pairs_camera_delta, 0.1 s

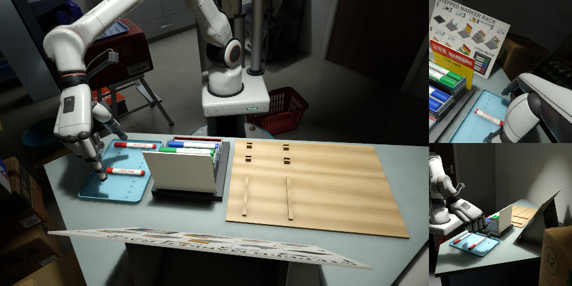R -278 29 730, 33 68 65, -13 72 -68, 83, tips 22 -3 177, 21 139 179, 9 62 105, -14 58 93, -30 55 84. Base. Camera 593, -7 -72 -69

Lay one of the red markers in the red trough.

position x=+0 y=+10 z=+10 grip=-11 thumb thumb_x=+0 thumb_y=+11 thumb_z=+0 index index_x=+0 index_y=-7 index_z=-1 middle middle_x=+0 middle_y=+0 middle_z=-1 ring ring_x=+0 ring_y=+0 ring_z=+0 little little_x=+0 little_y=+0 little_z=+0 | base forward=+0 left=+0 turn_left=+0.0
